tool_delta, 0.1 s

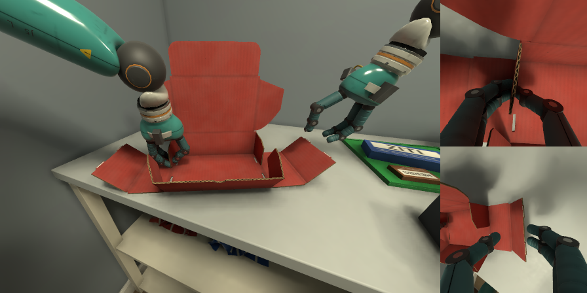R 247 133 337, -34 90 26, 94 34 4, 43, tips 0 -31 145, 12 30 147, -12 30 147. L -130 221 341, -3 95 33, 100 0 8, 0, tips 0 5 142, 12 -7 144, -12 -9 148. Base. Head 0 28. Camera 1065, 0 47 88, 100 0 0

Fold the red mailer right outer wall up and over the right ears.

R501547500507499502499t500500500i500500500m500500500 L497499511500498500500t500474483i500524488m500528484 B500500500
